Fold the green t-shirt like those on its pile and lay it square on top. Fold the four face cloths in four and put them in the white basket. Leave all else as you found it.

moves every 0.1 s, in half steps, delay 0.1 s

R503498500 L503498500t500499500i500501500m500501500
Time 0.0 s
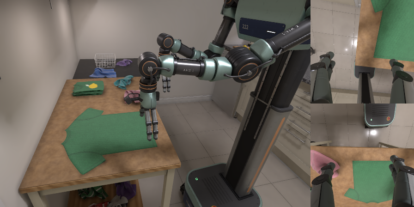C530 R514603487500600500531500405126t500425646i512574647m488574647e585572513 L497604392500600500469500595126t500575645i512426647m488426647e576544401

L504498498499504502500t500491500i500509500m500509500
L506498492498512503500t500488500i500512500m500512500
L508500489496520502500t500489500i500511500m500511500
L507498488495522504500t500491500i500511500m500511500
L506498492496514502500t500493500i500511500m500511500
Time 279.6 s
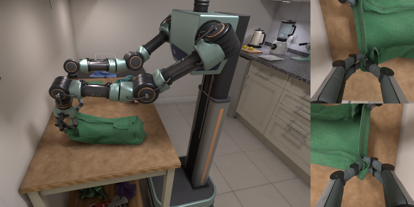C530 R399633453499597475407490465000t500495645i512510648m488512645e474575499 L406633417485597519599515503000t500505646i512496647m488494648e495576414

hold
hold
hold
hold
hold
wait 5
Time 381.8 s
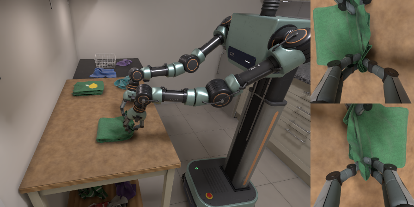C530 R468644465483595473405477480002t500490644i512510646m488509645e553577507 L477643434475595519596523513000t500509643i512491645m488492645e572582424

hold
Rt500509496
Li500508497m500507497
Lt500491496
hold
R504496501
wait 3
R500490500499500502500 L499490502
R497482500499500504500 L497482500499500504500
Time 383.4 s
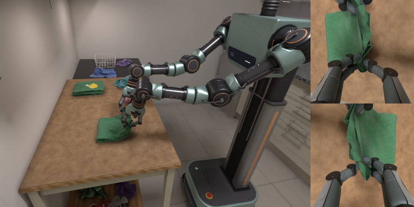C530 R465637464478594472406472480002t500490644i512510646m488509645e553578506 L474637433470594519595528513000t500508644i512491646m488492645e572582424

R490464497500500507500 L488464499499500509500
R491468499498500506500 L491472499
R494478498499500504500 L494478498499500504500
R497488500
hold
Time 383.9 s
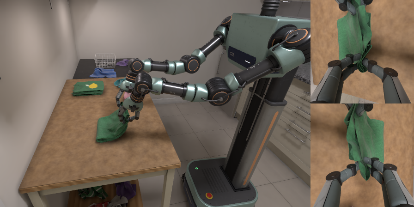C530 R461629464472592471408466481002t500490644i512510646m488509645e553578506 L470629433465592518593534513000t500508644i512491646m488492645e571581425

L503498500
R504496501499500502500
hold
hold
Ri500491497
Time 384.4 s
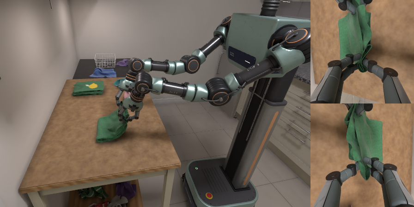C530 R461628463472591471408466481002t500490644i512510646m488509645e554578506 L470628432464592518593534513000t500508644i512491646m488492645e571581425

L503496500
R503490500m500493498 L503488500
R503480500500498497500 L503478500501498498500
R504468501501498496500 L506468499502498497500
R509462501499498494500m500493497 L508458499502498497500
R513462499499496494500 L510456500504498495500
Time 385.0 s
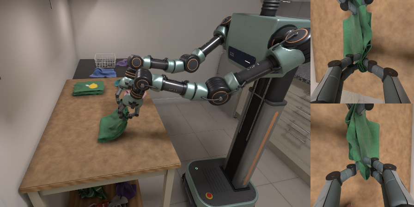C530 R462624463474592471408468480002t500490644i512509646m488508646e553577506 L471623432465592518594532514000t500508644i512491646m488492645e570580424

R514460501499496494500 L512456501504498495500
R516460502499496494500 L513458499502496494500
R520462503499494494500 L514458501502496494500
R525464503499496492500 L519460501505500494500
R529468504498498489500 L524462500506502492500
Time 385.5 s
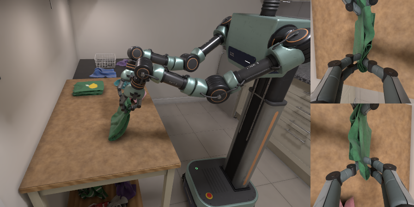C530 R466614464481593469407473476002t500490644i512509646m488508645e552576505 L473612432469593520595527518000t500508644i512491646m488492645e569578425

R534472505498500489500t500510496 L529468501506502492500
R538476506499502492500 L532472504506504492500
R540480507499502492500 L535478506503504492500
R541484508499502492500 L537482507503504492500
R541488508499502492500i500491496 L539486508505504494500
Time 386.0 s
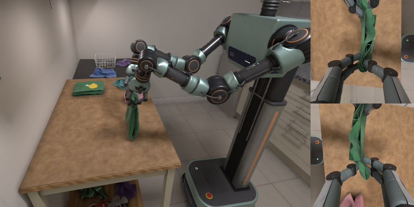C530 R475607465489594468404481478002t500490644i512509646m488508645e554578505 L482605433477594525597519516000t500508644i512491646m488492645e569579424

R540490510499502492500 L537488507505504494500
R532492506499502494500 L531492505502502494500
R524496505501502496500 L522494504502502497500
R513496502 L513496502
L506498499501500498500
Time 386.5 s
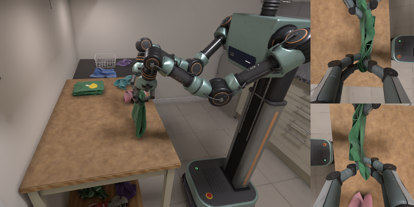C530 R484606467493594467403486480002t500490644i512509646m488508645e558582504 L489603435482594529598515514000t500509644i512491646m488492645e572582425

L502498501
hold
hold
hold
hold
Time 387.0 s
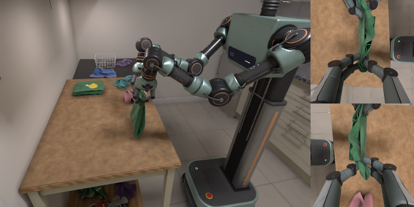C530 R484606467494594467403486479002t500490644i512509646m488508645e559582504 L489603435482594529598514514000t500509644i512491646m488492645e572582425

R502496501 L503494500
R502484501e498484503 L503482500e497482498
R504466501e498466503 L503466500e498466499
R504452501e496456502 L503454500e497454498
R504450501e494454501 L504450501e496454499
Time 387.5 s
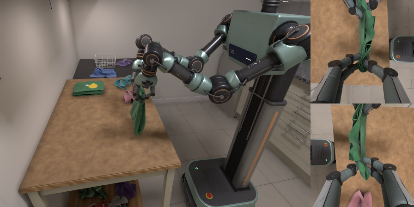C530 R484601467494594467403486479002t500490644i512509646m488508645e558579504 L489598435482594529598514514000t500509644i512491646m488492645e572578425

R503454500e494456501 L502454501e496456499
R501464498e498458503 L502462501e498458499
R502482501e499472504 L503480500e501472498
L503494500
hold
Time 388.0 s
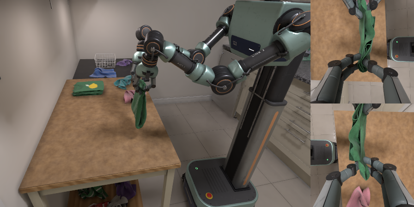C530 R484592467494594467403486480002t500490644i512509646m488508645e559569504 L490589435482594529598514514000t500509644i512491646m488492645e572568425

hold
hold
R503496500
hold
hold
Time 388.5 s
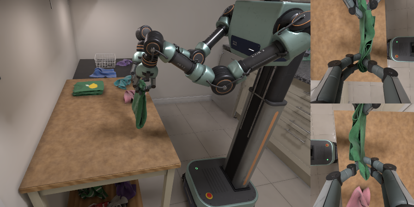C530 R484592467494594467403486479002t500490644i512509646m488508645e559569504 L490589435482594529598514514000t500509644i512491646m488492645e572568425

hold
hold
hold
hold
hold
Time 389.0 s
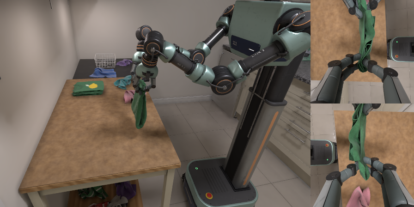C530 R484592467493594467403486479002t500490644i512509646m488508645e559569504 L490589435482594529598514514000t500509644i512491646m488492645e572568425

hold
hold
hold
hold
hold
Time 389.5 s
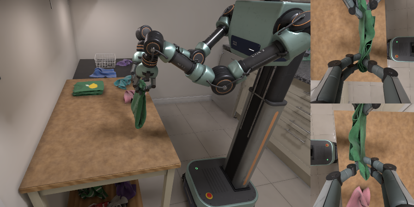C530 R484592467493594467403486479002t500490644i512509646m488508645e559569504 L490589435482594529598514514000t500509644i512491646m488492645e572568425

hold
B500499500
B505493500
B512484500
B520473500
R493502510498500499500 B526463500
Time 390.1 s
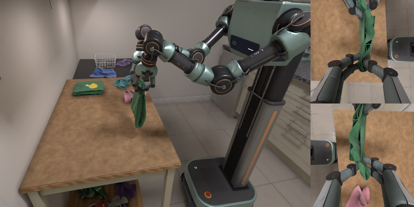C530 R482591468493594468403486479002t500490644i512509646m488508645e556569507 L488589436482594529598514514000t500509644i512491646m488492645e569568428

B531456500
B535452500
B536451501
R508496496 B535451501
B531457500
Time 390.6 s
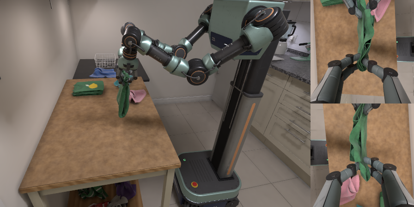C530 R459592490494594467403486479002t500490644i512509646m488508645e534568528 L465589458482594529598514514000t500509644i512491646m488492645e548568448

B527462500
B521471500
B514481500
B506491500
B502494500
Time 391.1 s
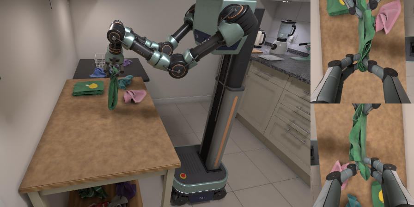C530 R443593507494594467403487479002t500490644i512509646m488508645e518569544 L448589475483594528598514514000t500509644i512491646m488492645e532568464

B501489500
B503477500
B505466501
B507457501
B508449500
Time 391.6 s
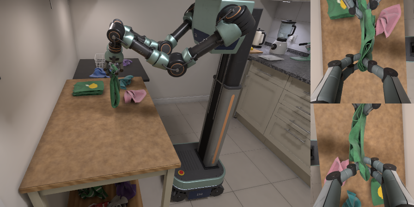C530 R441592513493594468403486479002t500490644i512509646m488508645e515569553 L447589481482594529598514515000t500509644i512491646m488492645e528568474

B509442500
B510439501
B510436501
B510436500
B510435500
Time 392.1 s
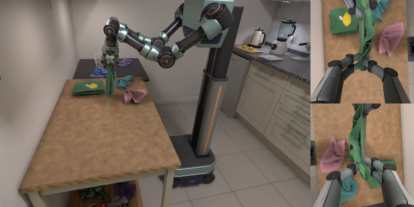C530 R430592545494594467403486479002t500490644i512509646m488508645e504569583 L436589513482594529598514515000t500509644i512491646m488492645e518568504

B509438501
B509441501
B508448500
B507453500
B506462500
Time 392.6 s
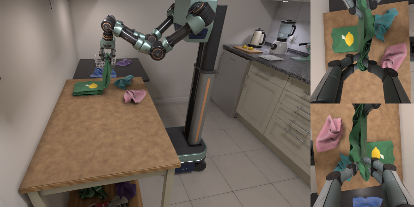C530 R418592577494594467403486479002t500490644i512509646m488508645e493569615 L424589545482594528598514515000t500509644i512491646m488492645e507568536

B505471500
B503481500
B501492501
hold
hold
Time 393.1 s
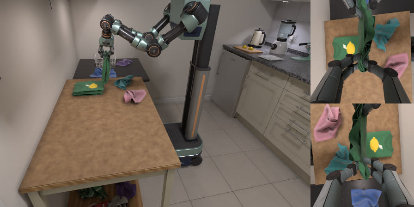C530 R414592591494594467403486479002t500490644i512509646m488508645e489569628 L420589559482594528598514515000t500509644i512491646m488492645e502568549

hold
hold
hold
hold
hold
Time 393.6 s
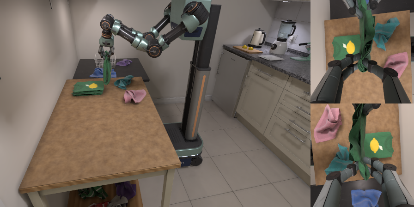C530 R414592590494594467403486479002t500490644i512509646m488508645e489569628 L420589557482594529598514515000t500509644i512491646m488492645e502568549

hold
hold
hold
hold
hold
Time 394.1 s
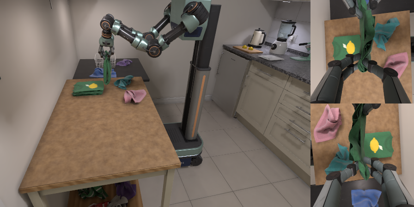C530 R414592590494594467403486479002t500490644i512509646m488508645e489569628 L420589557482594529598514515000t500509644i512491646m488492645e502568549

hold
hold
hold
hold
hold
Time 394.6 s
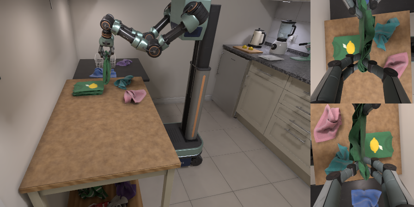C530 R414592590494594467403486479002t500490644i512509646m488508645e489569628 L420589558482594529598514515000t500509644i512491646m488492645e502568549

hold
hold
hold
hold
hold
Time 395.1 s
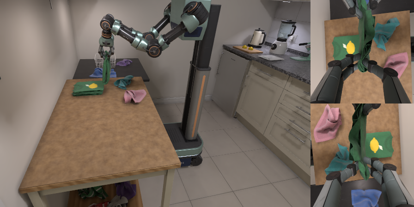C530 R414592590494594467403486479002t500490644i512509646m488508645e489569628 L420589558482594529598514515000t500509644i512491646m488492645e502568549

hold
hold
hold
hold
hold
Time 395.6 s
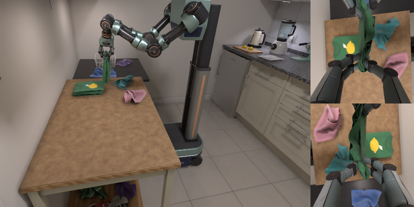C530 R414592590494594467403486479002t500490644i512509646m488508645e489569628 L420589558482594529598514515000t500509644i512491646m488492645e502568549

B498500500
B490501499
B480502499
B476502499
B484501500
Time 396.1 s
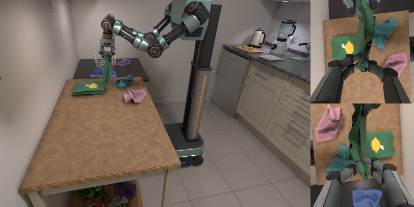C530 R417593590494594467403487479002t500490644i512509646m488508645e493569628 L423590558483594529598513515000t500509644i512491646m488492645e507568549

hold
hold
hold
hold
hold
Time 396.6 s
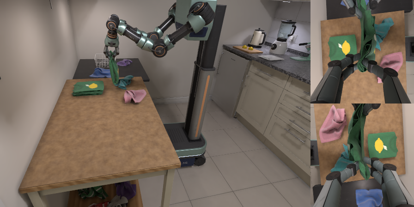C530 R421593591494594467403487479002t500490644i512509646m488508645e497568629 L427590559483594529598514515000t500509644i512491646m488492645e510568549

hold
hold
hold
hold
hold
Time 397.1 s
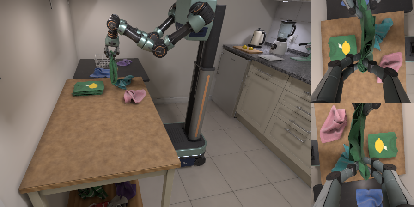C530 R423592591494594467403486479002t500490644i512509646m488508645e497569629 L429589559482594529598514515000t500509644i512491646m488492645e511568550

hold
R507500500 L506500502
R507514500e497516500 L506514502e498516499
R504532501e496532502 L504532501e497534498
R500544500e496542502 L503544500e497542498
